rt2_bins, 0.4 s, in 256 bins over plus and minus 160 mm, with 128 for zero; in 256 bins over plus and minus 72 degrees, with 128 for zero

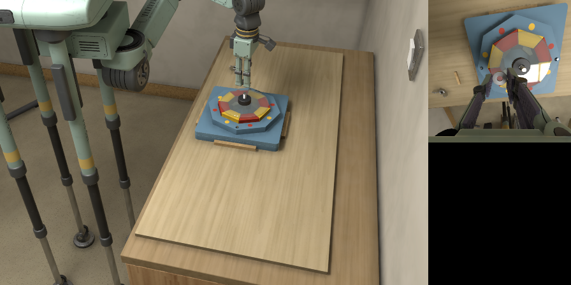R 577 58 996, 0 1 -100, -26 -97 -1, 28. Base. Camera 616 -1156 1771, -8 76 -65, 99 11 0

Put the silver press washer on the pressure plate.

0 129 93 132 128 128 128 207 128 128 128
